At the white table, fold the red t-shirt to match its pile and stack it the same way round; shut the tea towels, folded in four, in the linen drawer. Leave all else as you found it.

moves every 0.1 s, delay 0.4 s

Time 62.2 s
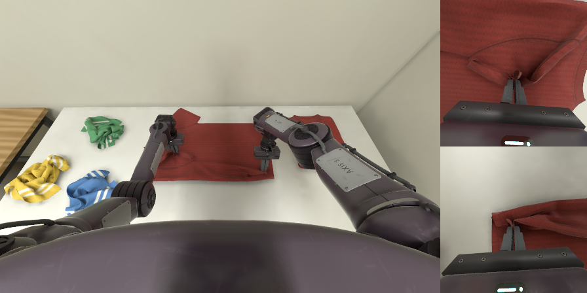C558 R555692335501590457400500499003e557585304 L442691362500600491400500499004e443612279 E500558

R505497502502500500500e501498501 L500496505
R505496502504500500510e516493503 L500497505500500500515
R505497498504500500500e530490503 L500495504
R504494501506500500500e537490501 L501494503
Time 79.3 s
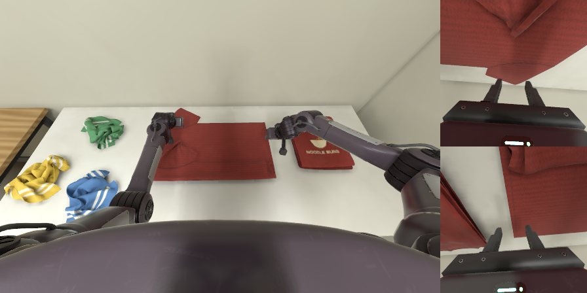C558 R567673372499591542400500500050e606581284 L441673396499579561400499499050e441615272 E500558

hold
hold
L499499499
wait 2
B502500500
B509500500
R499499500 L499500499 B519500501
B528501501
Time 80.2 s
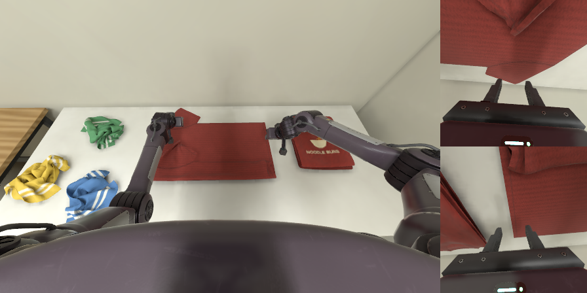C558 R567673372499591542400500499050e606581284 L441672396499579561400499499050e441616272 E500558

B535501501
B540501501
B542501502
B540501502
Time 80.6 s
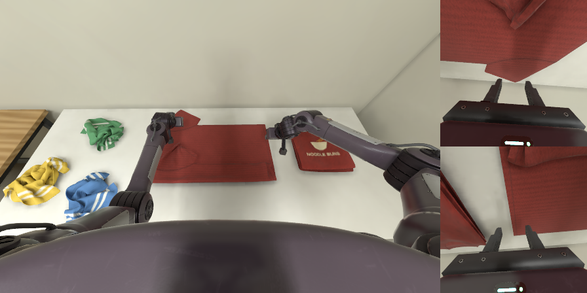C558 R567673374499590543400500500050e606581285 L441672398499579562400499499050e441616273 E500558

B536500501
B530500501
B523501501
B514501501
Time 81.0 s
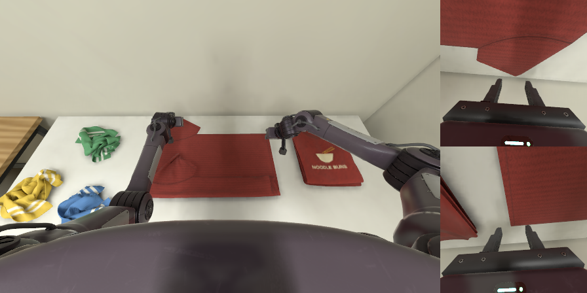C558 R567673372499591542400500500050e606581281 L441673396499579561400499499050e441615270 E500558

hold
hold
hold
hold
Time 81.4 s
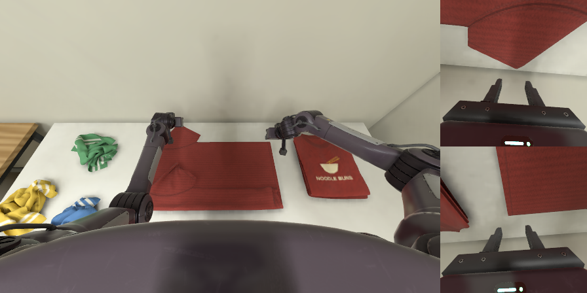C558 R566673371499591542400500499050e606581281 L441673395499579561400499499050e441616270 E500558

hold
hold
hold
hold
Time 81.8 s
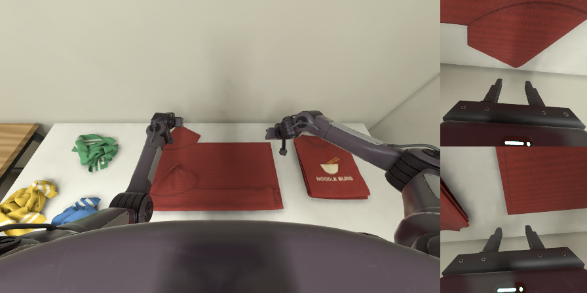C558 R567673372499591542400500500050e607581284 L441672396499579562400499499050e441616272 E500558

hold
hold
hold
R499499500
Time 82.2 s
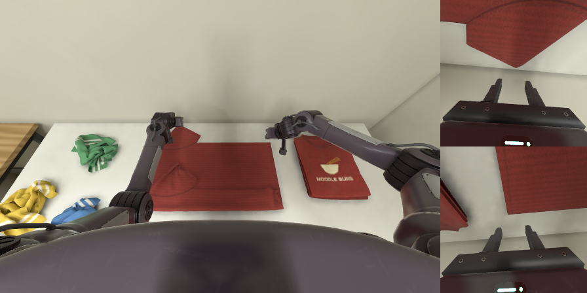C558 R567673372499591542400500500050e606581283 L441673396499579561400499499050e441615272 E500558

Re499504502 Le500504503
R499498499e501507501 L499498499e500510502
Re502509501 Le500513502
R500497499e502510501 Le500514502
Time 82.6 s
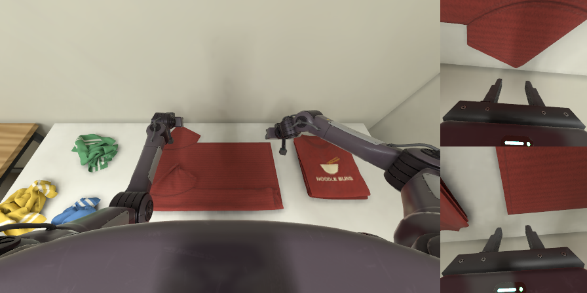C558 R567673372499591542400500500050e606581284 L441673396499579561400499499050e441616272 E500558

Re502512502 Le500516502
Re502513502 Le500518503
Re502513502 Le500518503
Re502513502 Le500518503
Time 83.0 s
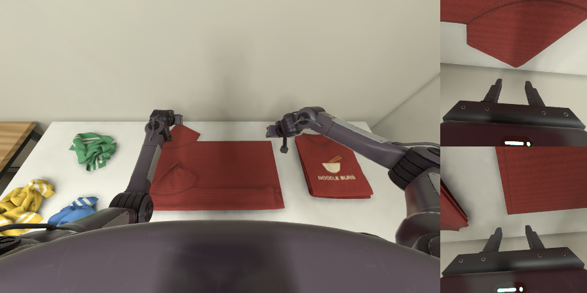C558 R566668372499591542400500500050e608578284 L441668396499579562400499499050e441615272 E500558

Re501514502 Le500518504
Re501514502 Le500517504
R500499499e500512503 L500499499e500516504
Re500511503 Le501514505
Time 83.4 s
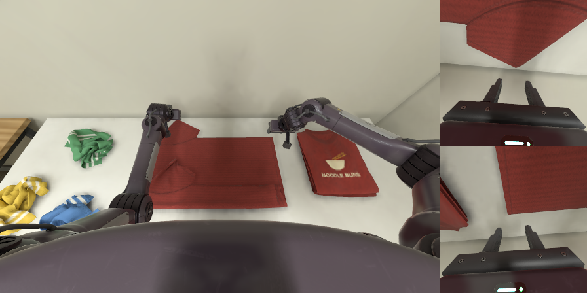C558 R566659372499591542400500500050e609575283 L441659396499579561400499499050e441615271 E500558

Re499510503 Le501511505
R499499499e499508503 Le500507504
Re498506502 L499500499
hold
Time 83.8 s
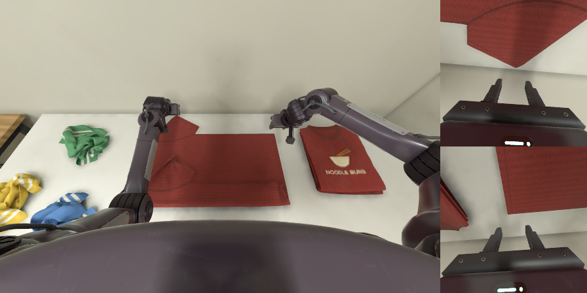C558 R567651372500591542400500500050e611572283 L441651396499579561400499499050e441615272 E500558

hold
hold
R499500499500498499500 L500501499
R499501499499496499500 L500502500
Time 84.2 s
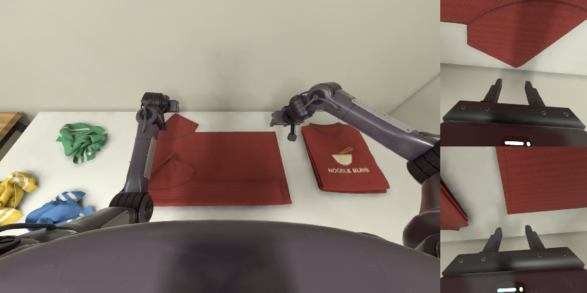C558 R566647372499591542400500499050e611572283 L441647396499579561400499499050e441616272 E500558

R499501500498493499500 L499502501
R500501500498491498497 L499503501
R500501500498488497500 L499504501
R499501500497486497500 L500504502
R499501500497486497500 L500504503
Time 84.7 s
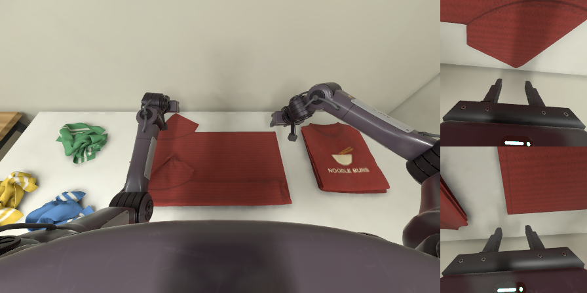C558 R566648372499591542400500497050e611572284 L441648397499579562400499499050e441615272 E500558

R500502500497486497500 L499505503499500500497
R500502500497486497500 L499504502499500500497
R500501500497486496500 L499505502
R500501500497485496500 L500505502
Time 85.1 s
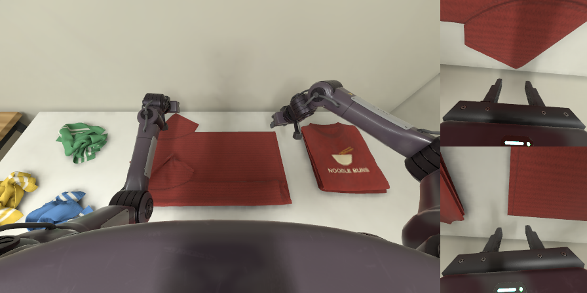C558 R566649373495593537402504479047e610571285 L441650398499579561400499499050e441615273 E500558

R500501500497486497500 L500504503
R499501500497486497500 L499504503
R499502500497486497497 L499505502
R500502500497486497500 L499504502
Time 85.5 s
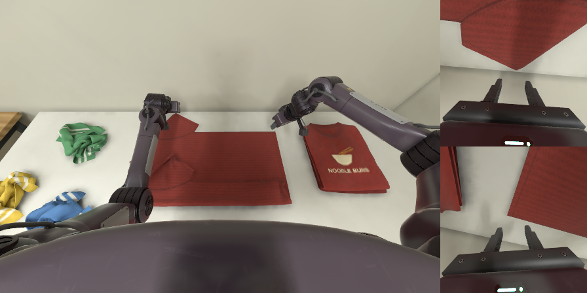C558 R567650373492595532409507458047e608570288 L441652399499580561400499499050e441614275 E500558

R500501500497485496500 L500504502500501500500
R500501500497486496500 L500505502
R499501500497486497500 L499505503499500499500
R500502499497486497500e486494514 L499504503
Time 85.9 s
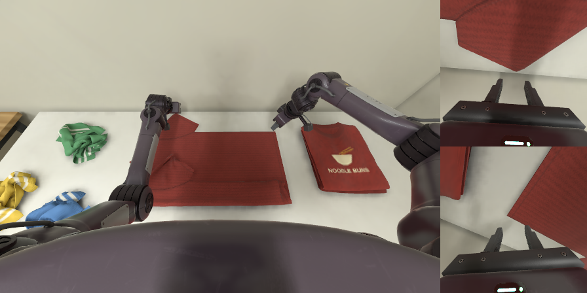C558 R567651374491596525421508439047e605569291 L441654401499580561400499499047e441613276 E500558

R500502500497486497500 L500504502
R500501500497486496500 L500505502
R499501499497486496497 L500504502500500500497
R499501500497486497500 L499503503
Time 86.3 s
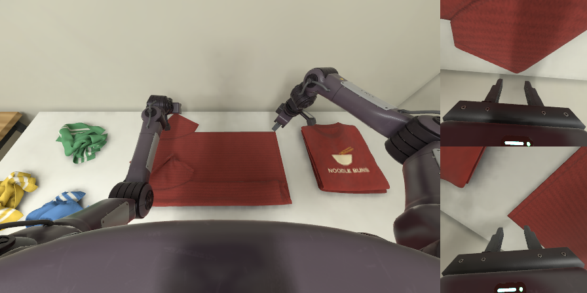C558 R567652375491598518437509422044e601568295 L441657403500580560400500500047e441612278 E500558

R500501500497486497500 L499504503
R500502499497486496500 L500505502
R500502499497485496500 L500505502
R500503500497485497500 L500504502
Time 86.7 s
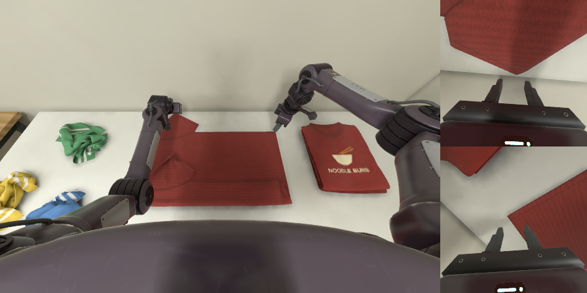C558 R567653375493599512456507410044e596565299 L441659404500580560400500500047e441611280 E500558

R500504500497486497500 L499504502499501500500
R499508499497487497500 L499504502
R499512499498489497500 L499503503
R500516498499493498500 L500504501
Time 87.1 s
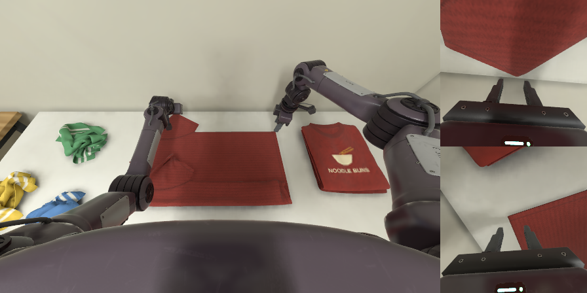C558 R567654375496600505478504403041e590564303 L441662406500580560400500500044e441609282 E500558

R500518497 L500503500
R500516497 L500501500
R500511497 L500500500
R499505497
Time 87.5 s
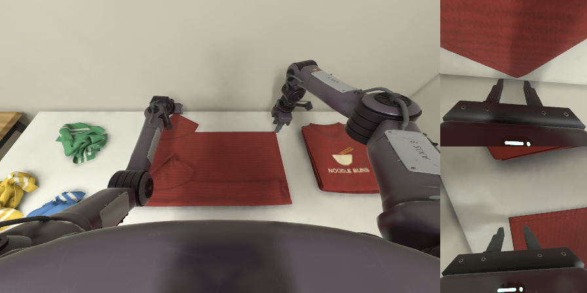C558 R567658376499600500498500400041e581565307 L441664408500581559400500501044e441607285 E500558

L500499499
hold
hold
hold
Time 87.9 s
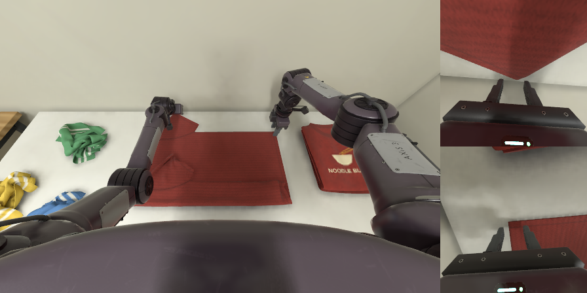C558 R567666376500600500500500400041e576568307 L441665408500581559400500501044e441606286 E500558

hold
R500498496
R500497495
hold
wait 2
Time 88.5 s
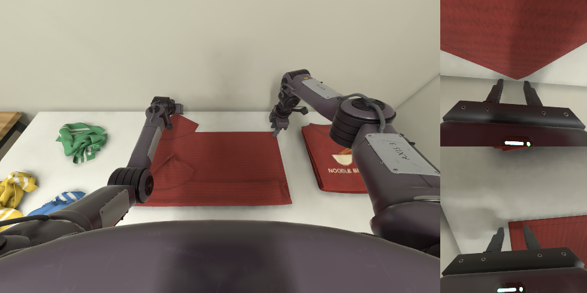C558 R567666376500600500500500400041e575569308 L441665409500581559400500501044e441606286 E500558

R499500496 L500500498
R500501495
R500501495 L501501497
R500502495 L501502496
R499504495 L501503496
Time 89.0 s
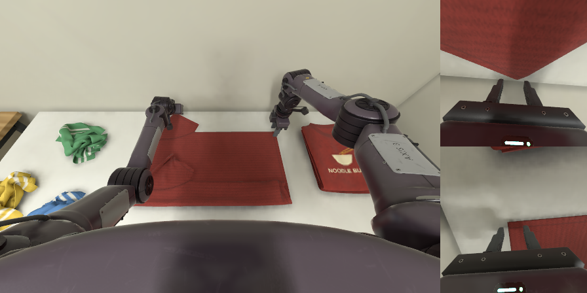C558 R568666376500600500500500400041e577568307 L441665409500581559400500501044e441606286 E500558

R499504495 L501504497
R500504496 L501504497
R500503497 L500503497
R499502497 L500502498500500500497
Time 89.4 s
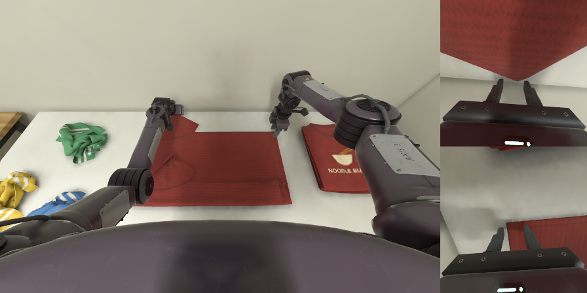C558 R568667375500600500500500400041e577569307 L442666408500581559400500501044e441607285 E500558

R499501497 L500502498
R500500497
L500502498500500500496
L500502498499500500508
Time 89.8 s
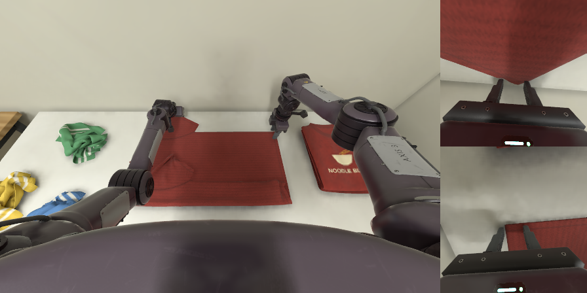C558 R568669375500600500500500400041e577570307 L442668407500581559400500500044e442607285 E500558

hold
hold
hold
L500502498500500500500
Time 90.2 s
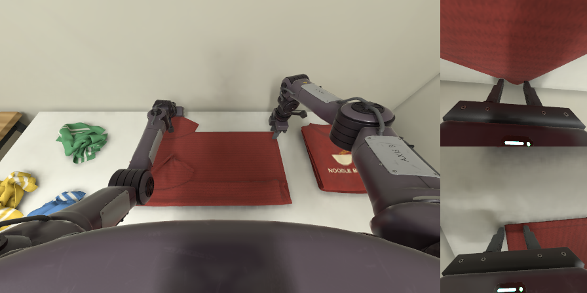C558 R568669375500600500500500400041e576570307 L442668408500580559400500500040e442607285 E500558

hold
hold
R500500497500500500494 L500502498499500500496
hold
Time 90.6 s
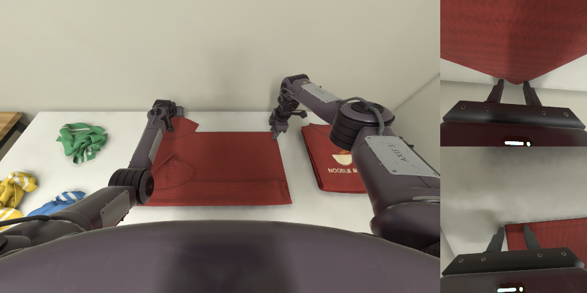C558 R568669375500600500500500400041e576570307 L442668408500581559400500500042e442607286 E500558

hold
hold
L499502498
hold
R500500497500500500496 L499502498500500500496
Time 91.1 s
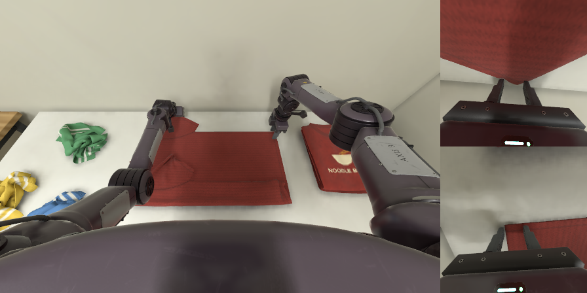C558 R568669375500600500500500400037e576570307 L442668408501581559400500500042e442607286 E500558

hold
R499500496500500500495 L499502498499500501496
R499500495
R500500495500500500496 L499502498500500500495
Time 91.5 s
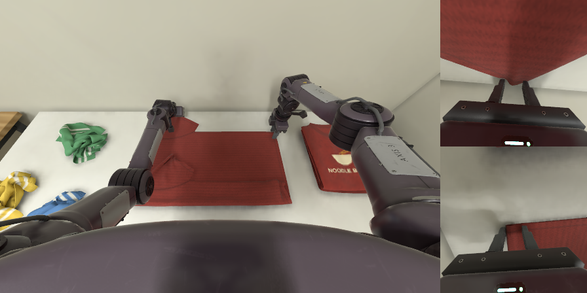C558 R568670375500600500500500400031e576570307 L442668408501581559400501500034e442607286 E500558

R500500495
R500500495501500500496 L499502498499500500496
R500500495
R500500495500500500495 L499502498499500500496
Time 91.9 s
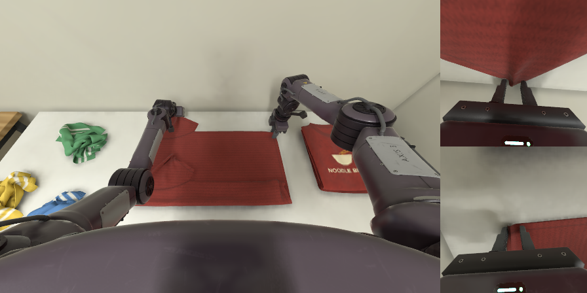C558 R567670374500600499500499400022e577570307 L442668408500581559400500501025e442607286 E500558

hold
R499500496500500500496 L499502498500500500495
R500500495
R500501495500501500497 L499502497500499501497
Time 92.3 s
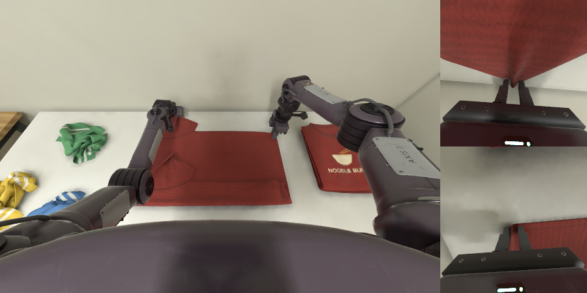C558 R567669373500600500500500400013e580570306 L442668408501581559400500501017e441607286 E500558

hold
R499501495 L499502498499500500497
hold
R500501495
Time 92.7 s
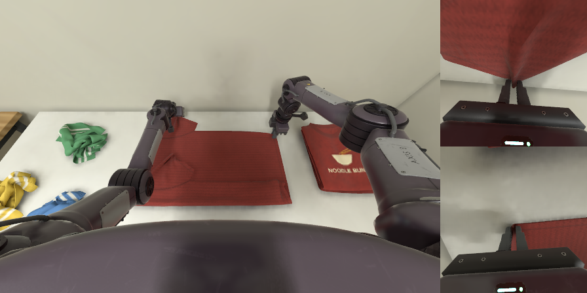C558 R568669372500600500500500400005e581570306 L442668408501580559400500501009e442607286 E500558

R500501495500500500490
R500501495
hold
hold
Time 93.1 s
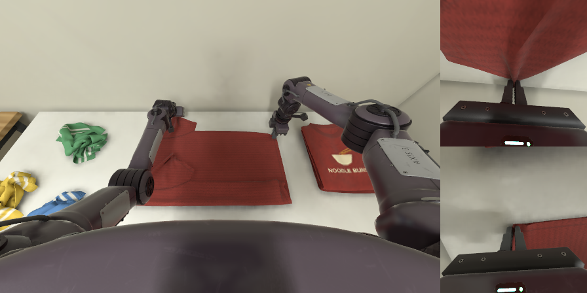C558 R567669372500600500500500400005e582570305 L442668408500581559400500500004e442607286 E500558

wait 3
R500500497 L499500496
R500499496 L499498493
R500497494 L499494491
R500495493 L500491490
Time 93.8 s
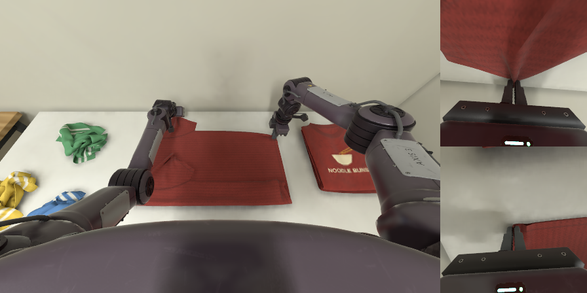C558 R567669371500600500500500400003e584570305 L442668408500581559400500500004e442607286 E500558

R500494492 L500487487
R500493492 L500486485
R500492492 L499485485
R499493493 L499486485
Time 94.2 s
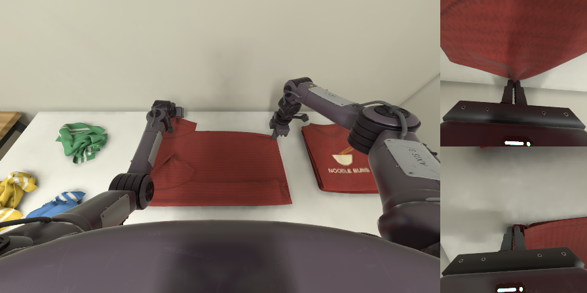C558 R568669369500600500500500400003e586570303 L442667405500581559400500500004e442609282 E500558

R500494494 L499488487
R500495494 L500490489
R500496495 L500493492
R499497497 L500495494
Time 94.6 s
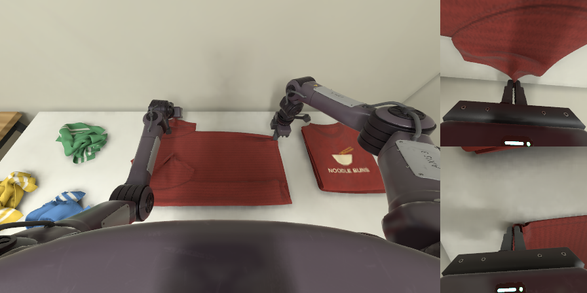C558 R567666367500600500500500400003e590569302 L442661399500581559400500500004e441613276 E500558

R499497498
L500498499
L500499499
hold
